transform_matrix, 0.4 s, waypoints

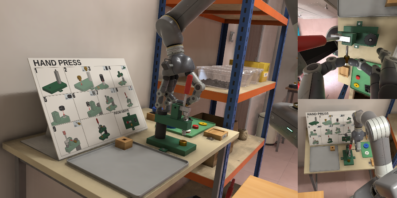R 437 -105 141, -29 19 -94, 81 -48 -34, 6, tips 0 -18 158, 30 95 176, 0 12 161, -30 94 177. Camera 508 816 343, 6 -98 -21, -99 -8 9
matrix: 0.511 0.809 -0.290 0.437 0.860 -0.475 0.186 -0.105 0.013 -0.345 -0.939 0.141; gripper: 0.006; thumb: 0.000 -0.018 0.158; index: 0.030 0.095 0.176; middle: 0.000 0.012 0.161; ring: -0.030 0.094 0.177

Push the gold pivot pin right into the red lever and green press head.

matrix: 0.511 0.809 -0.290 0.440 0.859 -0.476 0.187 -0.098 0.013 -0.345 -0.939 0.142; gripper: 0.000; thumb: 0.000 -0.011 0.155; index: 0.030 0.095 0.177; middle: 0.000 0.001 0.155
